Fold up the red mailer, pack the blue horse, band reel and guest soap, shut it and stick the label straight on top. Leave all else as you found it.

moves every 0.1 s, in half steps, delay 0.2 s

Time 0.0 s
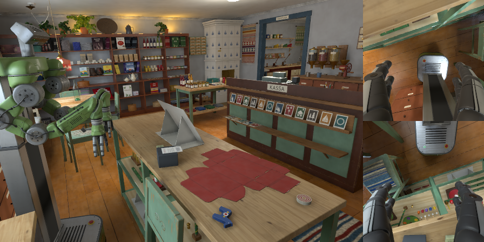C517 R382626547500600500482500598126t518426647i518574647m482574647r482426647e315591522 L370626618500600500517500402126t518574647i518426647m482426647r482574647e298591620

hold
R498500501 L498500501 B501499505
B504498518
B509497536
L502500499 B513495551
R504500500 B515494561
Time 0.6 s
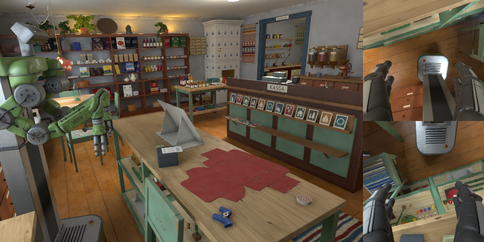C517 R383626550500600500479500598126t518426647i518574647m482574647r482426647e317591523 L369626621500600500521500402126t518574647i518426647m482426647r482574647e298591620

B516493566
B516494565
B514495557
R496498500 B510496544
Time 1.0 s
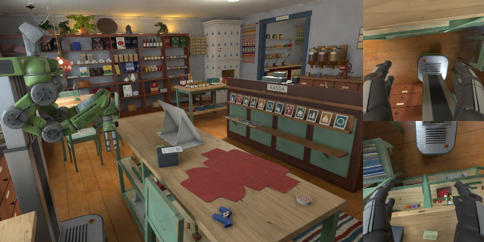C517 R393626567500600500462500592126t518426647i518574647m482574647r482426647e330591527 L365626634500600500538500408126t518574647i518426647m482426647r482574647e295591620

B506497527
hold
hold
hold
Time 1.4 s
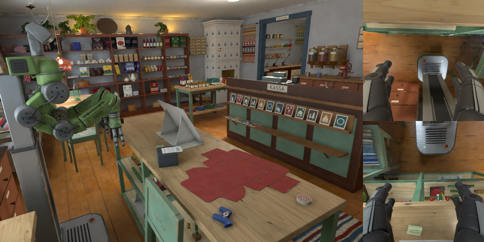C517 R396626578500600500451500587126t518426647i518574647m482574647r482426647e340591532 L361626641500600500548500412126t518574647i518426647m482426647r482574647e293591619

hold
hold
hold
hold
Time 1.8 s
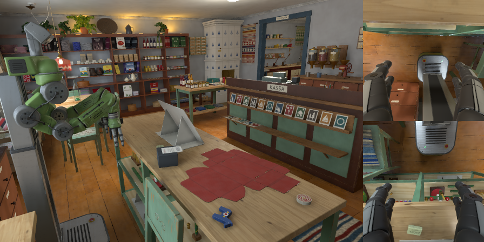C517 R396626577500600500452500587126t518426647i518574647m482574647r482426647e340591532 L361626641500600500548500412126t518574647i518426647m482426647r482574647e293591619

R502500495499500498500
R506502490497498495500
R511504487494496494500
R516506484491496492500
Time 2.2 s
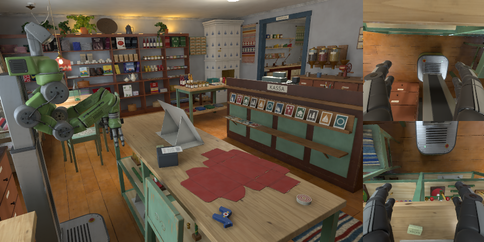C517 R396626577501600499451501587126t518426647i518574647m482574647r482426647e340591532 L361626641500600500548500412126t518574647i518426647m482426647r482574647e293591619

R521506477489496488500
R525506472488494486500e494504494
R531506469486492483500e494502494
R535506469485490481500e494504494
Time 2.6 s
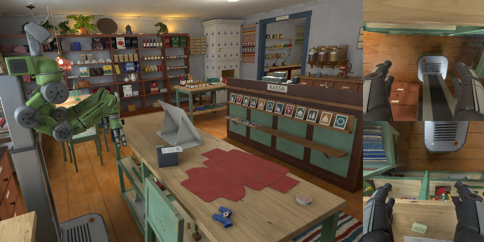C517 R401628573508599493449510585126t518426647i518574647m482574647r482426647e340592532 L361626641500600500548500412126t518574647i518426647m482426647r482574647e293591619

R540504466483488478500e494506494
R547500462479488475500
R552496462478488473500
R555490462477486472500e492510493
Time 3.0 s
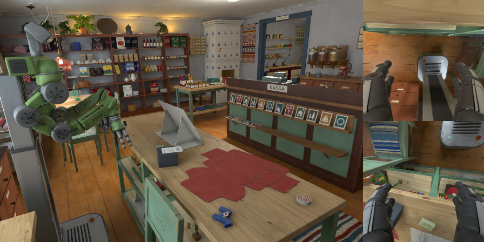C517 R411629564525595480445531578126t518426647i518574647m482574647r482426647e338594531 L361626641500600500548500412126t518574647i518426647m482426647r482574647e293591619

R558486465475482468500e488506491
R559480467474480466500e488508491
R562472472473478465500e488512491
R563466478474476462500e488516491
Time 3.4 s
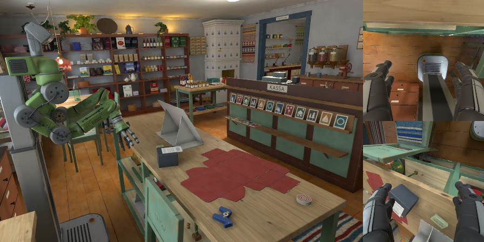C517 R422626557545584470445552566126t518426647i518574647m482574647r482426647e337595530 L361626641500600500548500412126t518574647i518426647m482426647r482574647e293591619

R563462485473474460500e487516489
R560454496472472458500e486514487 Le500498500
R555450508472470458500e486512487
R549446518472466458500
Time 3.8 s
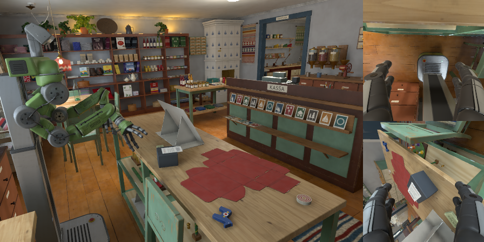C517 R439617554573559467454579540126t518426647i518574647m482574647r482426647e334599528 L361626641500600500548500412126t518574647i518426647m482426647r482574647e293591619

R543442531472462458500
R535440542472460458500
R524442555472458458500
R510446568470454459500
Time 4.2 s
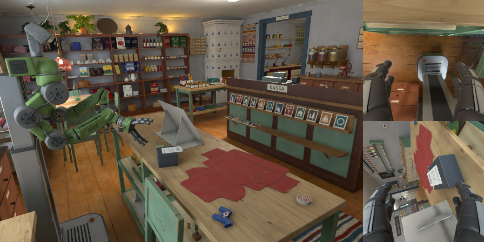C517 R449604560594529480473596513126t518426647i518574647m482574647r482426647e332602525 L361626641500600500548500412126t518574647i518426647m482426647r482574647e293591619

R499450581468450459500
R492458587460448461500
R487468595443448461500
R485480600428452458500
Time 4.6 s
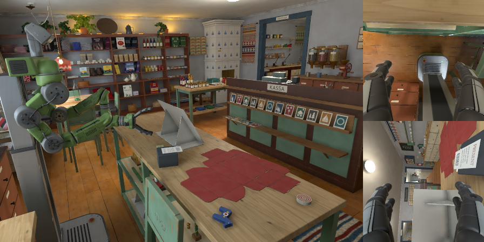C517 R450593577599500510502599484126t518426647i518574647m482574647r482426647e329604523 L361626641500600500548500412126t518574647i518426647m482426647r482574647e293591619

R485492600415456451500
R482504598407458445500
R473516595405460437500
R464526591407460433500e520514519
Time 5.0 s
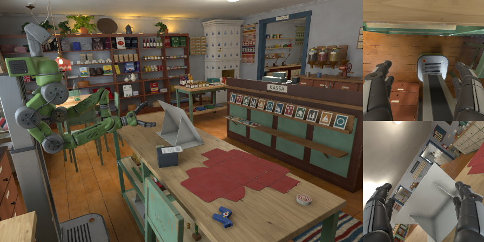C517 R447590597590485542538574444126t518426647i518574647m482574647r482426647e329605524 L361626641500600500548500412126t518574647i518426647m482426647r482574647e293591619

R458536584413460427500e520504519
R450542574420460423500e521502518
R444554564425458420500e521504518
R438562553432456419500e523502517
